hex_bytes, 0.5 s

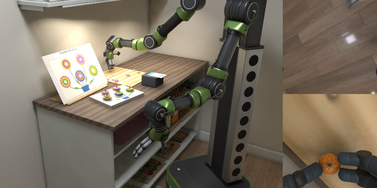R -239 711 2213, -1 100 2, 42 2 -91, 18, tips 0 -17 129, 12 18 131, -12 17 131. L 47 773 1138, -34 94 -1, 86 31 40, 126, tips 0 75 145, 12 -74 147, -12 -74 147. Base. Camera 1538, 0 39 92, 100 -1 0

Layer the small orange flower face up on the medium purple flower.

69DDA76318287FB61FFA88008008008008008008008008007FC800802800800800000800800800800800800800800800800800800
